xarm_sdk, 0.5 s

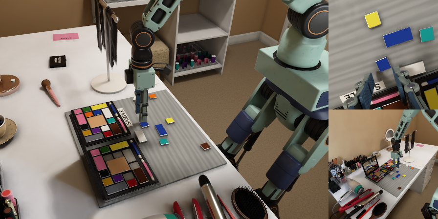R 511 -149 69, 0 0 -100, 11 99 0, 38. Base. Camera 832 635 732, -37 -70 -61, -90 43 5
arm.set_servo_cartesian([510.8, -148.8, 69.3, -179.9, 0.1, 173.7])
arm.set_gripper_position(231)
base.move(0.0, 0.0, 0.0)

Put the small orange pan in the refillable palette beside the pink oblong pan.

arm.set_servo_cartesian([430.8, -257.1, 66.7, -179.9, -0.3, 170.2])
base.move(-0.2, 0.0, 0.0)
